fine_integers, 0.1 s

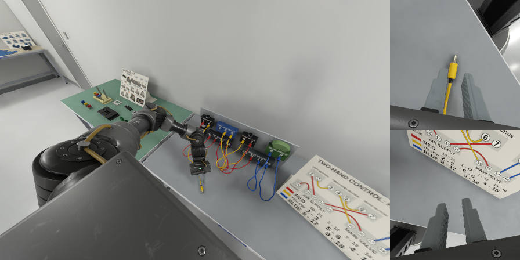R 517 -380 342, 22 11 -97, 48 -88 1, 20. L 374 215 61, -32 -39 -87, -78 63 0, 20. Base. Head 39 46. Camera 113 51 810, 54 44 -72, 63 -78 0
51719,-38049,34237,-29681,-7577,-3819,2028,37429,21530,6122,11444,-23912,3042,2037,0,0,0,6820,8001

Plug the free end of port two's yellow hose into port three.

51729,-38057,34228,-29680,-7576,-3817,2028,37321,21363,5668,11451,-23910,3045,2037,-7,0,1,6795,8001
